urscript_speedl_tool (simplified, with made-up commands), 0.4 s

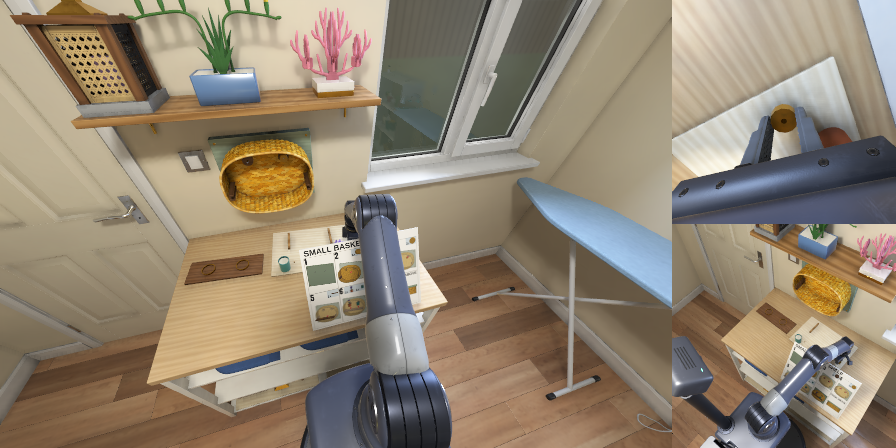R 72 776 683, 0 100 0, -1 0 -100, 29. Base. Head -14 43. Camera 810, 0 68 73, 100 0 0

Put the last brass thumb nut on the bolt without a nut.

speedl(in_tool([-0.007, -0.009, -0.092, 0.07, -0.03, -0.16]), a=5)
rq_move(255)
set_base([0.000, 0.000, 0.000])
set_head([0.00, 0.00])
